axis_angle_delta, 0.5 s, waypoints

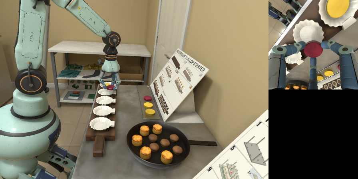R 302 129 80, 0 0 -100, 95 31 0, 44, tips 0 -29 146, 26 15 146, -26 15 146. Base. Camera 385 -740 466, 5 91 -42, 100 -2 7

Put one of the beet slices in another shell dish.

position: -1.5 0.4 -0.4; rotation: -0.25 0.95 0.20 0.2; gripper: 2.9; thumb: 0.0 0.4 -0.1; index: -0.5 -0.3 -0.2; middle: 0.5 -0.3 -0.2
base: 0.0 0.0 0.0
